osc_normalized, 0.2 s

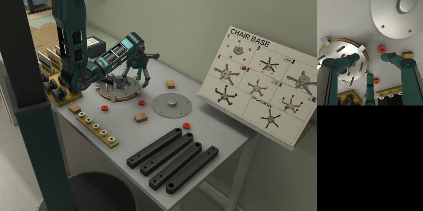R 345 112 882, -1 2 -100, -62 -79 -1, 58, tips 0 -37 152, 32 19 153, -32 19 152. Base. Camera -146 -925 1640, 40 68 -61, 87 -48 4

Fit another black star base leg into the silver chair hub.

[0.023, -0.285, -0.003, -0.004, 0.002, -0.234, 0.22, 0.000, 0.000, 0.000, 0.000, 0.000, 0.000, 0.000, 0.000, 0.000, 0.000, 0.000, 0.000]
